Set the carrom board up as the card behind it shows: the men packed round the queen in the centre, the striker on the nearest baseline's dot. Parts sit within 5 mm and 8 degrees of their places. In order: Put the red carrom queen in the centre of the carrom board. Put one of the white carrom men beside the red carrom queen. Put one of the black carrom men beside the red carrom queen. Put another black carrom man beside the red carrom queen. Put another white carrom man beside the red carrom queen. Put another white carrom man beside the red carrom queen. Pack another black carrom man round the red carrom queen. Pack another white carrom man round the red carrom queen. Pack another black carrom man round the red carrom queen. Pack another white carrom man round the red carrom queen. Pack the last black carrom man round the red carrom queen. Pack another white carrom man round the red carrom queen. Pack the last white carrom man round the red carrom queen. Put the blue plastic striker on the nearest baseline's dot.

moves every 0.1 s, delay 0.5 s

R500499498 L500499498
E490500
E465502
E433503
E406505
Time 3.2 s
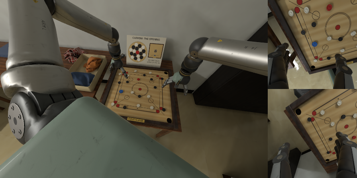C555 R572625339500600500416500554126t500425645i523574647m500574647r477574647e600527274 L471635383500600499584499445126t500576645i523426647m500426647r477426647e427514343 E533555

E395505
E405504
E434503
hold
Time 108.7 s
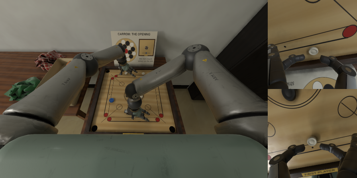C557 R502664300500600501598500482037t500472629i523602629m500526630r477602629e561557324 L483664406510596526406500535037t500528629i523401633m500473631r477399630e450565322 E500557

R500503499t500509500m500492500
Rt500502500m500499500
Rt500501499i500498502m500498499r500498502
Rt500502498i500494505m500495497r500496504
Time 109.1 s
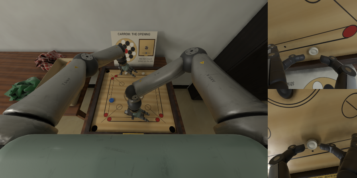C557 R502669300500600501598500482037t500472629i523602629m500526630r477602629e561561323 L483664406510596526406500535037t500528629i523401633m500473631r477399630e450565322 E500557

Rt500503498m500493497r500494505
R500499499i500494505r500494505
R499497499t500504499i500494505m500493498r500494505
R499492499i500494505r500494505
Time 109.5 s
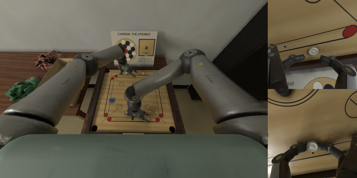C557 R502670300500600501598500482028t500477629i523602629m500522630r477602629e561562323 L483664406510596526406500535037t500528629i523401633m500473631r477399630e450565322 E500557

R500486500500499501500t500505499i500494505r500494505
R501481504500498500500t500506498i500493505m500494499r500493505
R502478509500496500500i500494504 L500498497
R503480517500492499500m500493498
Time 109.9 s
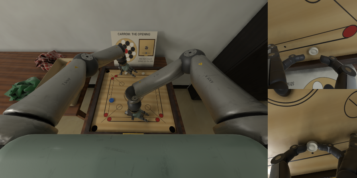C557 R502670300500600501598500482025t500477628i523598633m500520629r477598633e560561323 L483664406510596526406500535037t500528629i523401633m500473631r477399630e450565322 E500557

R504485526500488498500i500497502r500497502
R506493535500484497500i500496502r500497502
R507500541500481497500
R506508537500482497500
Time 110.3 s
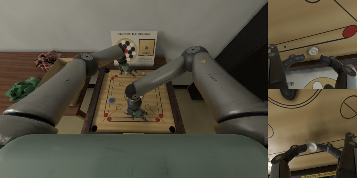C557 R502663302500600501599500484024t500478629i523591639m500519629r477591639e562556324 L483664406510596526406500535037t500528629i523401633m500473631r477399630e450565322 E500557

R504512530501485498500t500506497i500497501
R503510520501490498500i500496502
R502506512501494499500
R501503505i500496502
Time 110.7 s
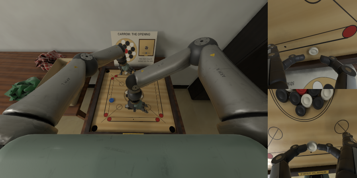C557 R505658315503600501600497504024t500478629i523586642m500519630r477587641e564549324 L483664406510596526406500535037t500528629i523401633m500473631r477399630e450565322 E500557

hold
hold
hold
hold
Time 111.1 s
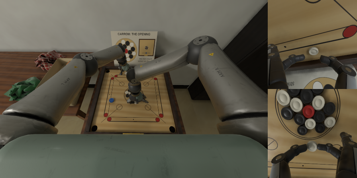C557 R506663327506600502597493524024t500478629i523582644m500519630r477586642e562550324 L483664406510596526406500535037t500528629i523401633m500473631r477399630e450565322 E500557

R500504501
R500509502
R499510502
R499508501t500505498i500499500m500495499
R500506500t500502499m500498499
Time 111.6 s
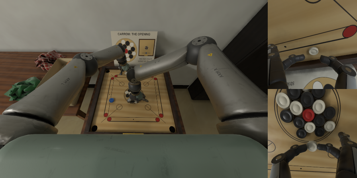C557 R506663328506600503597493525024t500478629i523579645m500519630r477586642e562550324 L483664406510596526406500535037t500528629i523401633m500473631r477399630e450565322 E500557

R500503499t500499500i500501500m500501500
hold
Rt500498500i500499501m500501500
Rm500501500
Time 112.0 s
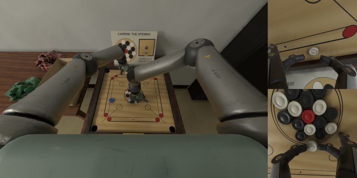C557 R506667329506600503597493525024t500478629i523578645m500519630r477586642e561553324 L483664406510596526406500535037t500528629i523401633m500473631r477399630e450565322 E500557

R501501498t500496500m500503500
R502500492499500501500t500495500i500504498m500504500r500505496
R504500486499500502500t500503500i500522485m500498501r500516487
R505502485499500503500t500507500m500496500
